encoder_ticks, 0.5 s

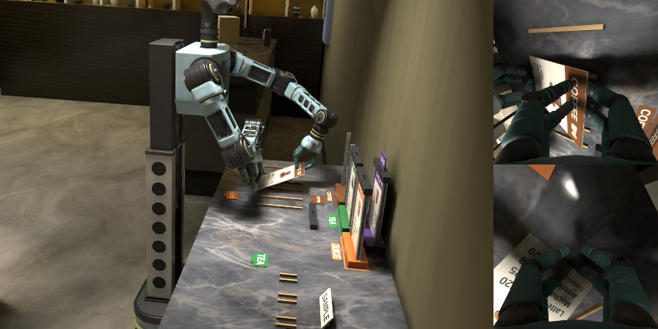R joints 29 11 -85 106 30 -96 -49, 230 45 21, 1 1 -100, -74 67 0, 14, tips 18 -15 131, 19 15 131, -19 15 131, -19 -17 131. L joints 69 20 -92 73 -88 88 54, 425 79 84, -38 -1 -92, 92 2 -38, 6, tips 18 11 130, 19 -11 130, -19 -11 130, -19 11 130. Torso joints 731. Base. Camera 399 -1898 782, -9 94 -34, 99 11 5
2379,2175,1077,3257,2387,954,1487,14,18,-15,131,19,15,131,-19,15,131,-19,-17,131,2834,2281,996,2878,1050,3048,2657,6,18,11,130,19,-11,130,-19,-11,130,-19,11,130,731,0,0,2048

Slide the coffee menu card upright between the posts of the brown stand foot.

2404,2087,1102,3251,2416,868,1515,14,18,-14,131,19,15,131,-19,15,131,-19,-16,131,2886,2386,987,3146,950,3002,2827,0,19,3,126,19,4,123,-19,4,123,-19,-4,123,731,0,0,2048
